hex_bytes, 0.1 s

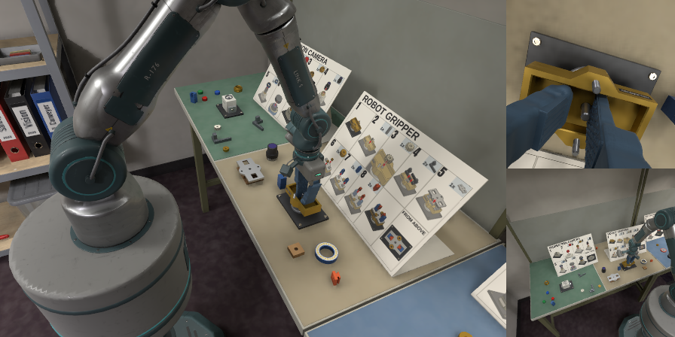R 138 653 684, 2 100 4, -39 -3 92, 18. Base. Camera 706, 0 63 77, 100 0 0

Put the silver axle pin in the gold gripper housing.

7F980C78A80280980ECC1800800800
